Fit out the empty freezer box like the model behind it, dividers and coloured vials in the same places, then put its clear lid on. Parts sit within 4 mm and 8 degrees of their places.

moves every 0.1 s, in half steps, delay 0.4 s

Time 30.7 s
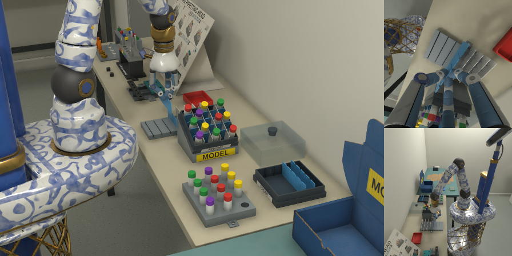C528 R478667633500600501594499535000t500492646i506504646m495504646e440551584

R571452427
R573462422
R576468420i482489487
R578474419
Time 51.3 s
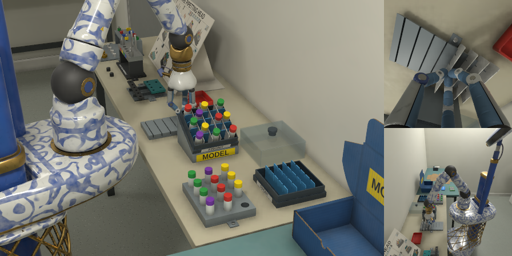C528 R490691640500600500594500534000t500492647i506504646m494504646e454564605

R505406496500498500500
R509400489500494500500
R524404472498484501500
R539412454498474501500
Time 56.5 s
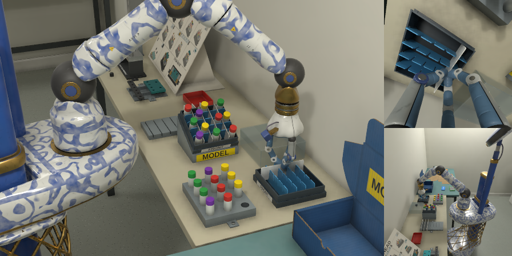C528 R557689559500600499466501594000t500491647i506504646m493504646e491581568

Rt500494499i506502500m495502500
hold
Rt500497500
Rm497502501
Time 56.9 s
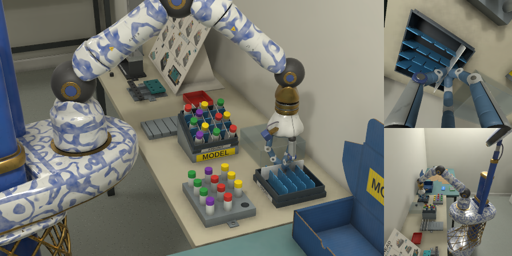C528 R557689559500600499466501594005t500488646i508506646m491506646e490581568

Ri503501500m496502501
hold
R500498500m496502501
hold
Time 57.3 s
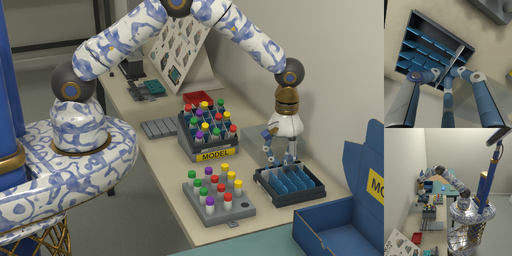C528 R557689559500600498466501594013t500484646i512507646m489507646e490580568

R500496500
R500494500i500500501m500500501
R500484500m501499500
R500460500i499500500
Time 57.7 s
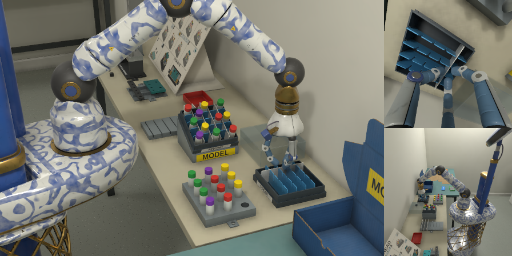C528 R557688559500600499466501594017t500484646i514508646m485509646e490580568

R502440512500502500500
R502438543500514500500
R505450577500526500500
R506472600500534500500
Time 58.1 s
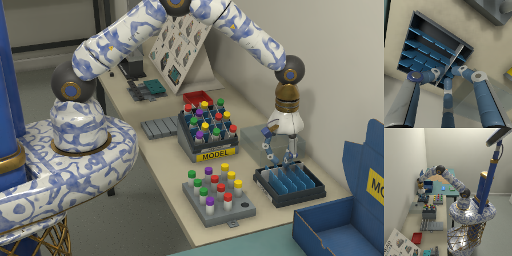C528 R557684559500600498466501594017t500484646i514508647m486508647e489579568

R504486610500538500500
R499494611500538500500e493508566
R491494607500540500500
R482496602502540499500
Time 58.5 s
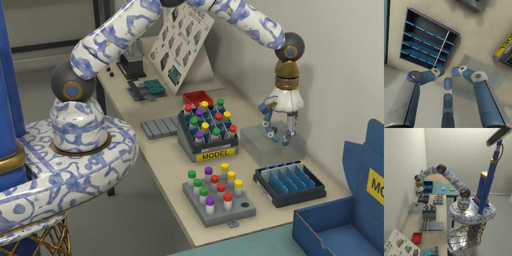C528 R558674576500600499485501599016t500484646i514508646m486508647e485575575

R474496593500540497500
R467496588502540499500
R460498583500538500500
R454500576500538500500
